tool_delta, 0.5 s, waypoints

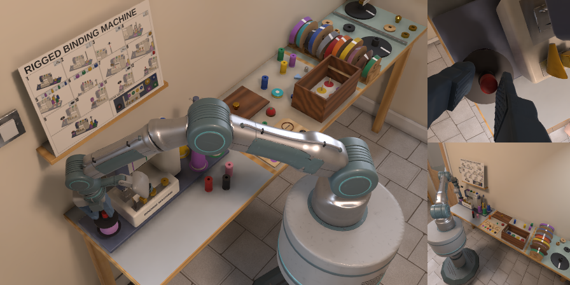R -321 1207 818, 11 98 18, 98 -14 14, 29. Base. Camera 1341, 0 74 68, 100 0 0

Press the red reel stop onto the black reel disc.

R440562439500500500518 B500500500
